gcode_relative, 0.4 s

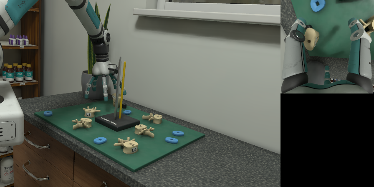R 581 393 85, 17 -1 -99, -76 64 -14, 158, tips 0 -90 147, 85 -28 147, 53 73 147, -53 72 146, -86 -28 146. Base. Camera 87 -687 391, 52 82 -24, 85 -51 10

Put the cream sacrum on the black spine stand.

G91 G1 X-0.5 Y-1.2 Z-19.5 A0.2 B-0.4 C0.0 S158.1
